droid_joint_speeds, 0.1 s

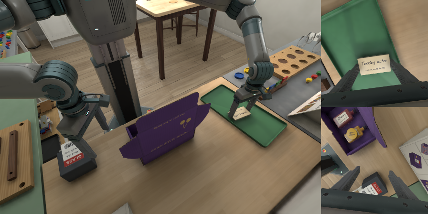R joints 94 50 -105 119 -94 77 -158, 523 -246 207, 0 1 -100, 74 -67 0, 95. L joints 72 49 -101 79 -98 64 -158, 633 410 21, 0 0 -100, -18 -98 0, 99. Torso joints 815. Base. Camera 877 -192 674, -58 32 -75, 53 85 -5

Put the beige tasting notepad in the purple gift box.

[0.00, 0.00, 0.00, 0.01, 0.00, 0.00, 0.01, 0.26, 0.27, 0.19, 0.04, 0.70, -0.07, 0.32, 0.52, 0.30, -0.001, 0.000, 0.000, 0.00]
